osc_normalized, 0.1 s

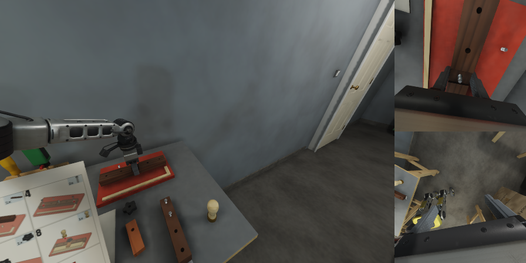R 301 -436 443, 0 0 -100, 0 -100 0, 110. L 467 424 48, 0 0 -100, 69 72 0, 45. Base. Head 17 29. Camera 127 27 483, 84 26 -48, 29 -96 0

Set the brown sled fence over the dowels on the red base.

[0.000, 0.000, 0.000, 0.000, 0.000, 0.000, -1.00, 0.000, 0.000, -0.018, 0.000, 0.000, 0.000, 0.37, 0.000, 0.000, 0.000, 0.000, 0.000]
